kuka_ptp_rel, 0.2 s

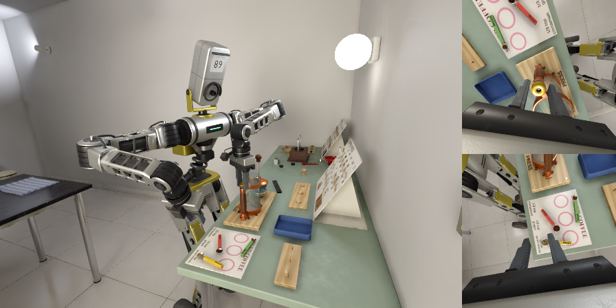R joints 100 88 -107 101 -61 84 -95, 336 -370 943, -13 49 -86, 97 26 1, 35. L joints 104 -7 -101 88 -75 79 159, 341 -118 968, 0 1 -100, -92 40 0, 36. Torso joints 406. Base. Camera 818 -798 1314, -59 76 -26, 80 60 -5

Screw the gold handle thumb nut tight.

L: PTP_REL {A1 -0.01, A2 -0.02, A3 -0.07, A4 -0.11, A5 -0.04, A6 -0.06, A7 0.50}
L: GRIP(0.0)
